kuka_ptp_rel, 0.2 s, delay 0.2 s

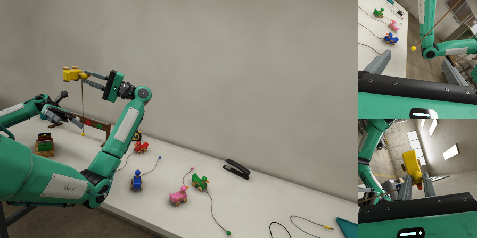R joints 43 1 1 94 121 -98 55, 533 -83 1293, -46 86 24, 14 -20 97, 23. L joints 33 22 -27 94 -69 77 -34, 559 34 1066, -21 -97 -13, -86 12 49, 110. Torso joints 704. Camera -38 -616 1451, 90 25 -35, 33 -93 17

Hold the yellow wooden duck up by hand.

R: GRIP(1.0)
L: PTP_REL {A1 -0.36, A2 -1.46, A3 -1.50, A4 0.24, A5 -1.59, A6 -1.64, A7 0.07}
